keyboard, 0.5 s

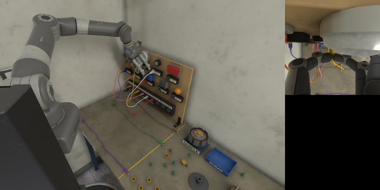R -39 477 1034, 28 94 20, 67 -4 -74, 0, tips 0 -14 158, 30 101 173, 0 10 160, -30 102 173. Base. Camera 798, 0 58 82, 100 0 0

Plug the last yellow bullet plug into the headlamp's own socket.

> d7 f1 w6 index 0 -3 1 middle 0 0 -1 ring 0 -5 2
